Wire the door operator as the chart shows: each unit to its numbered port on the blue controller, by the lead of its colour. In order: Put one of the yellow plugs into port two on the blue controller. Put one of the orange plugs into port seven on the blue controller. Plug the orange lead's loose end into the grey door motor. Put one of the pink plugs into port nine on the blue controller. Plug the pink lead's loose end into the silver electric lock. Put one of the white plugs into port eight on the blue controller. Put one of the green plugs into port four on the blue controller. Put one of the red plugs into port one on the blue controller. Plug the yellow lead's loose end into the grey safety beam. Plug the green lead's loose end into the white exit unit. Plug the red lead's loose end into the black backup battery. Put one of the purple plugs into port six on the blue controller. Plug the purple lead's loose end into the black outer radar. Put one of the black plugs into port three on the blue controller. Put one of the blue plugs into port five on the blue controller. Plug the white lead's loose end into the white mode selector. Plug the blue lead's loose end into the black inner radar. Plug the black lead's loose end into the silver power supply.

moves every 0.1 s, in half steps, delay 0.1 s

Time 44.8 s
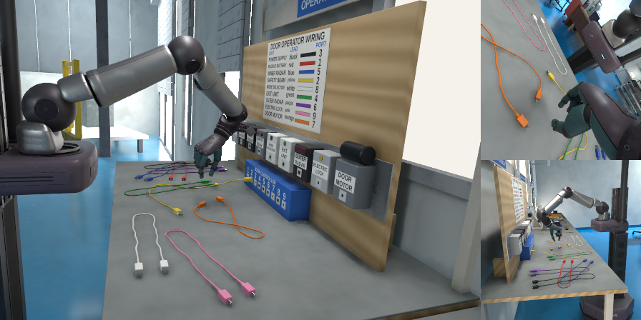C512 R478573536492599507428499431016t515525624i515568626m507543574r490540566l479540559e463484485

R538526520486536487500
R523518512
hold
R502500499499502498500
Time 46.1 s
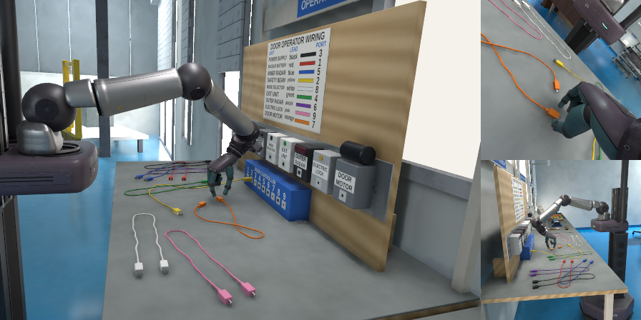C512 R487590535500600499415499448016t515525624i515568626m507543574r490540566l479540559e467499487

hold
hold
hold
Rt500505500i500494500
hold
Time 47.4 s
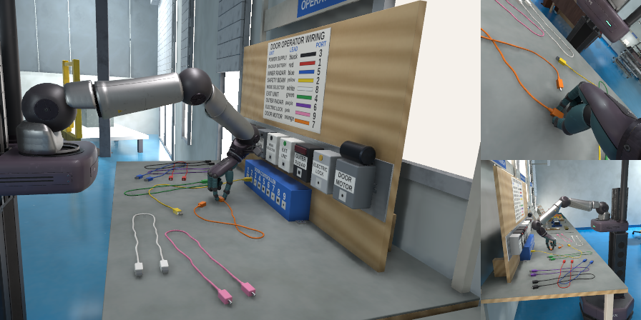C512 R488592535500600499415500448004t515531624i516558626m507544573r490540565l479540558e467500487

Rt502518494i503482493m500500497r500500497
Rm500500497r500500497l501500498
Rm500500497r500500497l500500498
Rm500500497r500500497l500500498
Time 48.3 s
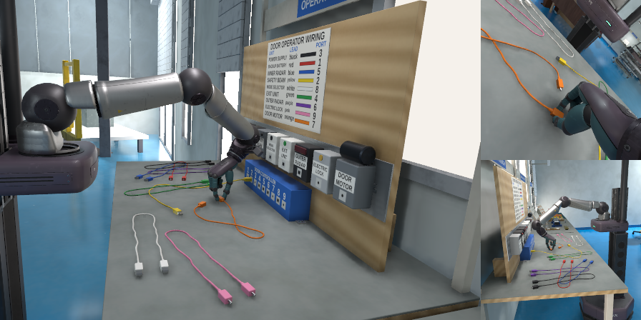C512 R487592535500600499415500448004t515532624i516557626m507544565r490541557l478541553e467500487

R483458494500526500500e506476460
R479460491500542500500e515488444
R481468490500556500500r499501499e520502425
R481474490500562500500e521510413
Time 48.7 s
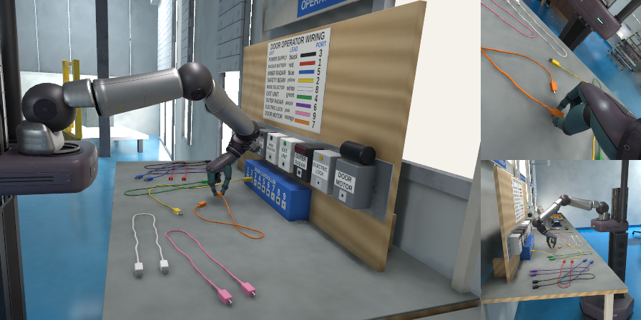C512 R485586534500600500407500462004t515532624i516558626m507545563r490542557l478542551e469496478

R479474491501566502500e519516407
R477474492501568502500e516518400
R480474493501570502500e512522397
R483474494502572499500e506510403
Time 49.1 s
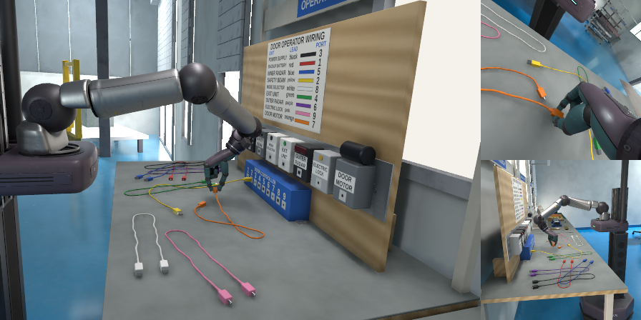C512 R482582533500600499400500499004t515532624i516557626m507545563r490542556l478542551e472499462

R494480497502574499500e503516409
R508490502502574499500e499514423
R519500505501574502500e498520435
R527508508501574502500e497524440
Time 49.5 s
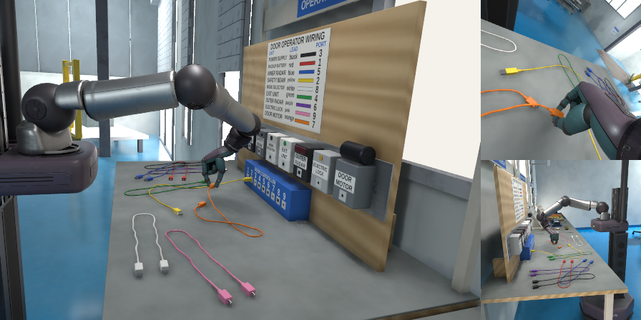C512 R481579533500600500408501540004t515532624i516557626m507545563r490542556l478542551e472501449

R527512508500574500500e494518444
R527512508502574499500
R527512508502574499500
R527514508502572499500
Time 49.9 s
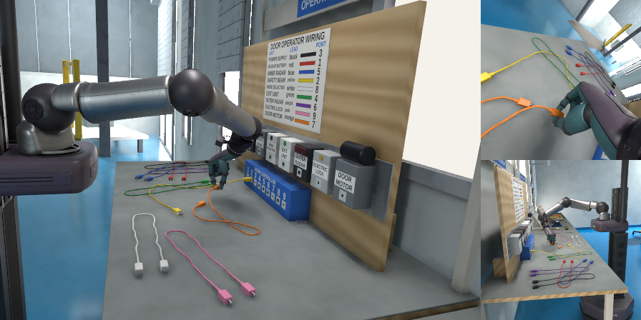C512 R486581534500600499433500575004t515532624i516557626m507545563r490542556l478542551e471502440

R524516507502570499500
R523516505502568499500
R523516505502568499500
R521516505502566499500
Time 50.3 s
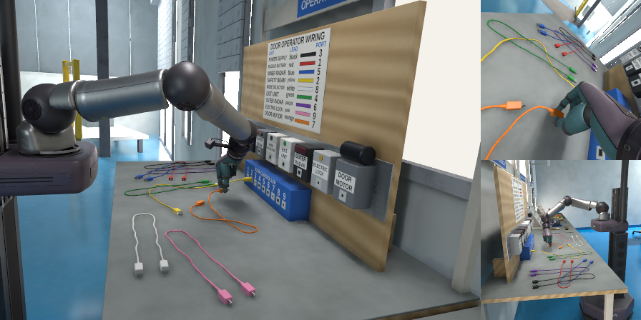C512 R490584536500600500468500595004t515532624i516557626m507545563r490542556l478542551e469497437

R519516505500564500500
R517518506500560500500
R516522505500556500500
R514528504501550497500
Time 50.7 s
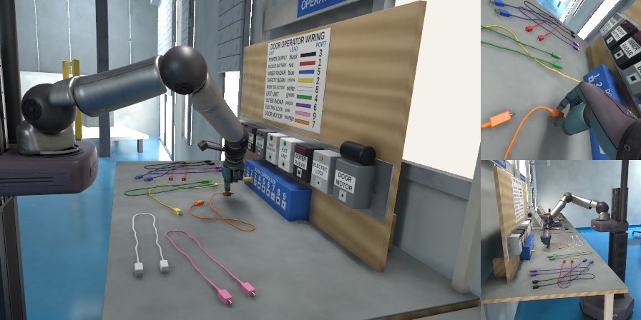C512 R494588537499600500504500600004t514532624i516557626m507545563r490542556l478542551e467488442

R510526501501538497500
R505516502
R503506501500510500500
Rt504518494r500501500
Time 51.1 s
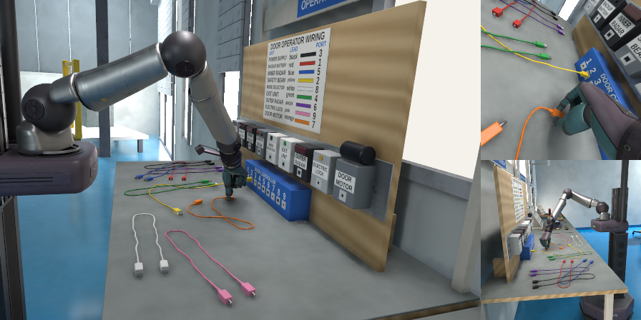C512 R496592538500600500524500597004t514532624i516557626m507545563r490542556l478542551e466482448

R499498498
hold
hold
hold
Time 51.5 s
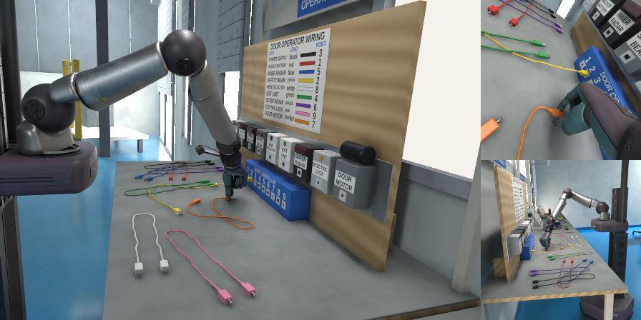C512 R496592538500600500525500597004t515532624i516558626m507545563r490543556l478542551e466482449

Rt502511497i502489497
Rt500502500i500498500
Rt500498500i500502500
Rt500496500i499503499
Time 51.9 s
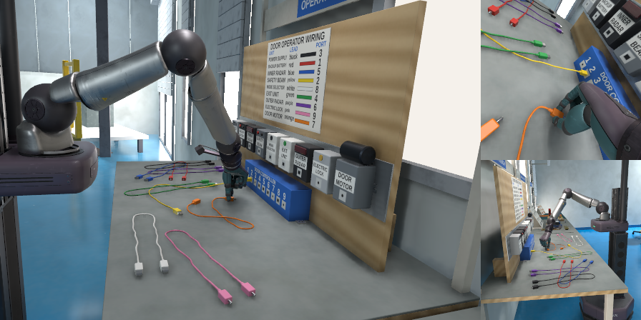C512 R496592538500600500525500597006t515531625i516559626m507545563r490543556l478542551e466482449

Rt500493500i499510499m500500502r500499501l500499501
Rt500492500i499511499m500500504r500498504
Rt501497500i500507500m500500505r500499503l501498505
Ri500502500m499498507r500499507l501499504
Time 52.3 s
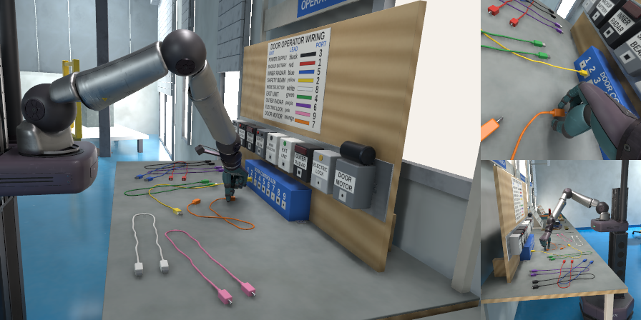C512 R496592538500600500525500597019t515523625i515569625m507545567r490541559l478540553e466482449

R499490498t500502500i500499500m499499506
R499472498m500499504r500499505l500500502
R507446496m500500502r500500502
R529420491m500500502r500500502l500500502
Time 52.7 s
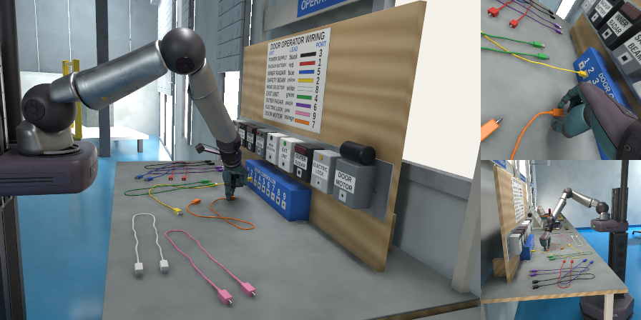C512 R496588537500600500525500597016t515525625i515569625m506543573r490540565l478539557e465480448

R543416487r500500501
R537440489l501500502
hold
hold
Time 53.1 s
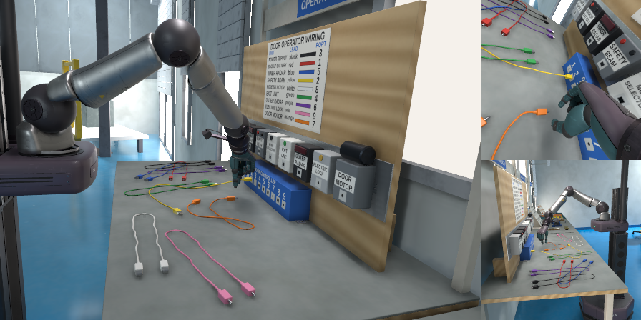C512 R502578536500600500525500597016t515525625i515569625m506543574r490540566l479539559e463478443

R499496498l500500501
hold
R496496497
R479492495499496494500
R457484492498492488500
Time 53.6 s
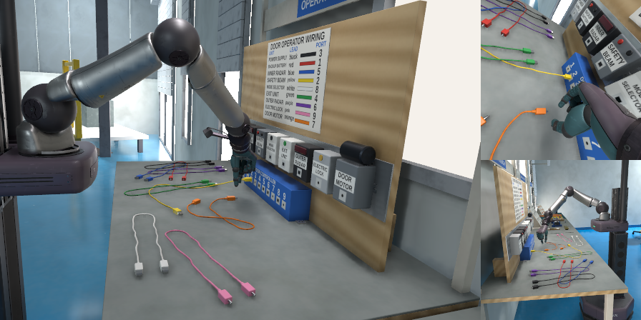C512 R502577536500600500525500597016t515525625i515569625m506543574r490540566l478539559e463477443

R439478488494484473500
R433478487494476460500
R431482488493470449500
R431484488494466444500
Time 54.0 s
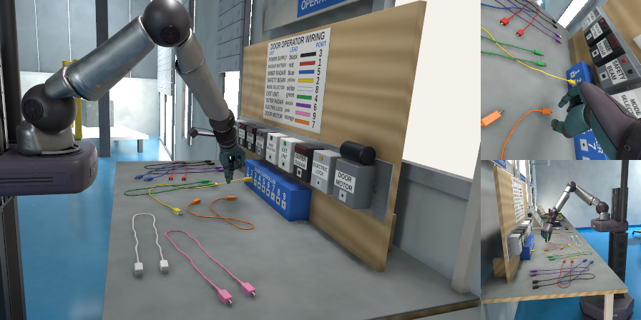C512 R492574534520598497514500599016t515525625i515569625m506543574r490540566l478539559e454463448

R434486493498464442500
R443488497499462441500
R471498505502464442500
R501512511506468444500
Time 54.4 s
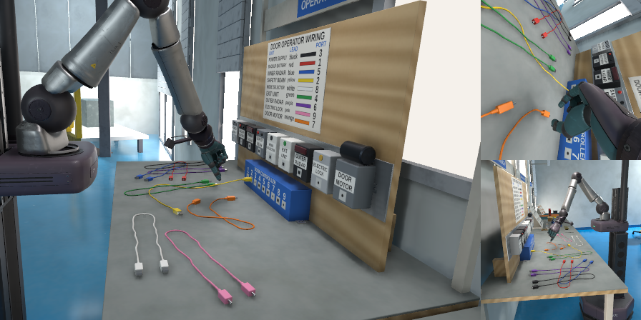C512 R484572534551586504492500600016t515525625i515569625m506543574r490540566l478539559e440449469

R522528511507472450500
R527540508506476458500
R521532505504482470500
hold
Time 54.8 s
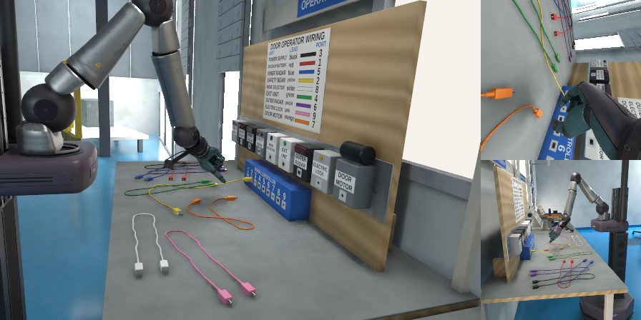C512 R489577536569570516478500597016t515525625i515569625m506543574r490540566l478539559e444455479

hold
R499500498
hold
hold
R513528502
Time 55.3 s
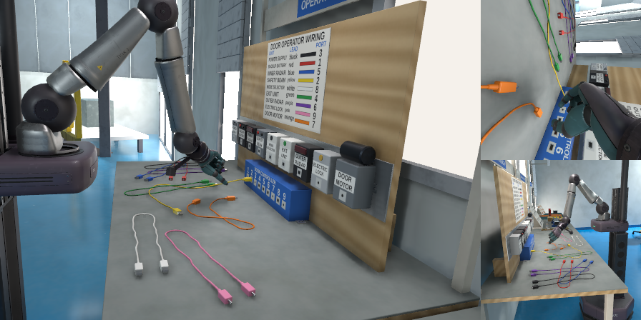C512 R489577536571568517476501597016t515525625i515569625m506543574r490540566l478539559e445456479

R526556506502498499500
R533572507
R528568505500498500500
R516552500500498500500
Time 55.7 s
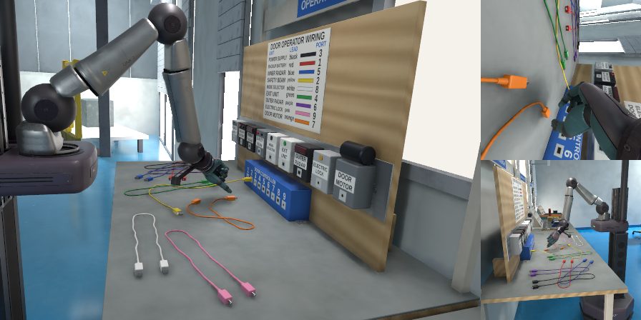C512 R494587538571568518475500597016t515525625i515569625m506543574r490540566l478539559e453465482

R506536499
R502520499
hold
hold
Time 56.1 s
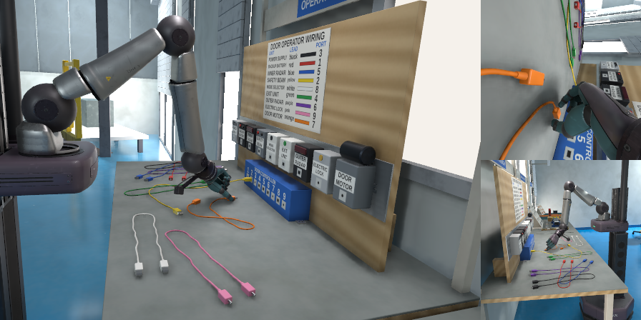C512 R495592538571568518474500597016t515525625i515569625m506543574r490540566l478539559e456469483

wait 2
Rt500505500i500495500
hold
Rt500505500i500495500
Rt500505500i500495500
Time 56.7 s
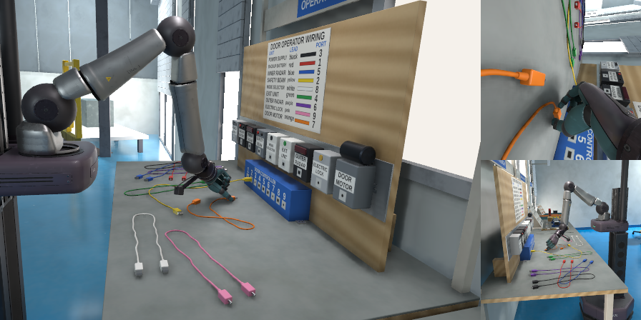C512 R495592538571568518474500597010t515529625i515565625m506543574r490540566l478539559e456470483

Rt500505500i500495500
Rt500505500i501495500
Rt500501500i500499500
Rt501507498i501493498m500500499r500500499l500500499
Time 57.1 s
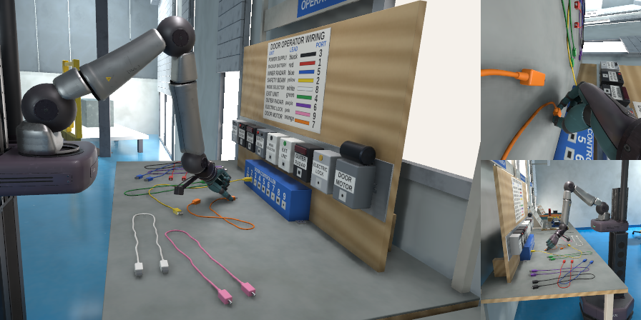C512 R495592538571568518474500597004t515533625i516561626m506543574r490540566l478539559e456469483

Rt501513495i502487495m500500497r500500497l500500497
Rt502517493i503483493l501500497
Rm500500497r500500497
Rt502517494i503484494m500500497r500500497l501501498
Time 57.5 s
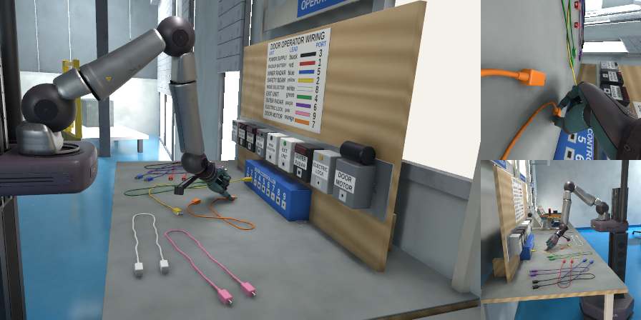C512 R495592538571568518474500597002t515534624i516559625m506543571r490540563l479539557e456470483

Rm500500497l501501498
Rm500500497r500500497l500500498
Rm500500497l500500498
Rm500500497r500501497l500500498
R501494497
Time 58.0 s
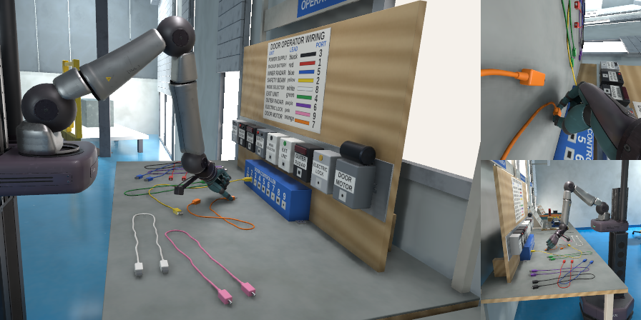C512 R495592538571568518474500597002t515534624i517560625m506544566r490540559l479540553e456469483

R506470490m500500497r500501498l500501498
R518444479
R542430456500498500500m500501498r500501498
R570436432500496500500e492462420
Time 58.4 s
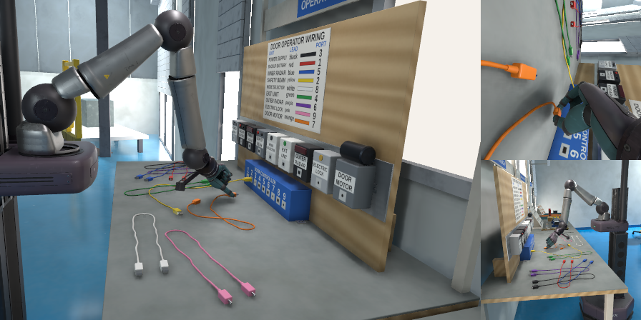C512 R498586535571568519474500597003t515534624i517560625m507544563r490541557l478541551e453464478

R596460417500494500500e509488417
R610486418500494500500r499502499e525514429
R605510437
R592520460500496500500
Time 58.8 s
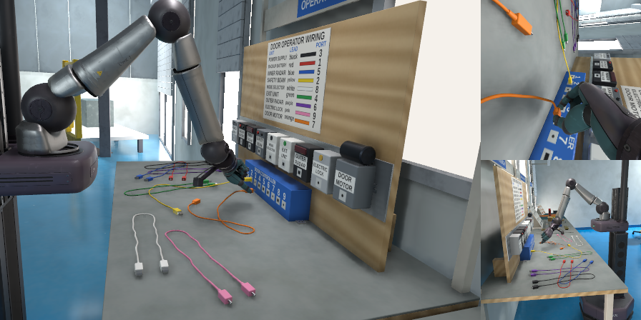C512 R514581523570568521471500596003t515534624i517560625m506544563r490543556l478541551e456464466

R560518481
hold
R508502498
hold
